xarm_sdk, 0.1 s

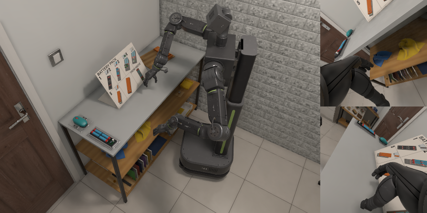R 485 -7 854, 0 -3 -100, 77 64 -2, 64, tips 12 1 104, 20 77 105, 5 78 105, -8 34 56, -18 32 50. L 330 329 733, 0 0 -100, -100 0 0, 81, tips 13 10 103, 18 -89 104, 3 -89 105, -11 -90 102, -24 -88 86. Base. Camera 111 1324 2116, 15 -66 -74, -98 -21 -1
right.set_servo_cartesian([484.8, -6.7, 853.6, -178.6, 1.2, 129.9])
right.set_gripper_position(670)
right.move_thumb(12.3, 1.3, 104.5)
right.move_index(19.8, 77.2, 105.3)
right.move_middle(5.1, 77.7, 105.4)
right.move_ring(-8.3, 33.7, 55.6)
right.move_little(-18.0, 32.3, 49.8)
left.set_servo_cartesian([330.4, 328.8, 732.8, 179.9, 0.2, -90.0])
left.set_gripper_position(850)
left.move_thumb(12.6, 10.3, 103.3)
left.move_index(17.7, -89.0, 104.3)
left.move_middle(3.4, -89.5, 105.3)
left.move_ring(-10.6, -90.1, 102.1)
left.move_little(-23.7, -87.8, 85.8)
base.move(0.0, 0.0, 0.0)

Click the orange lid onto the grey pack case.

right.set_servo_cartesian([485.4, -5.7, 853.2, -178.5, 1.3, 129.9])
right.move_thumb(12.7, 0.7, 103.9)
right.move_index(20.1, 77.9, 105.3)
right.move_middle(5.2, 77.9, 105.2)
right.move_ring(-8.4, 33.9, 55.4)
right.move_little(-17.4, 32.3, 49.0)
left.set_servo_cartesian([331.1, 329.4, 732.2, 179.9, 0.0, -90.0])
base.move(-10.3, -17.3, -1.3)
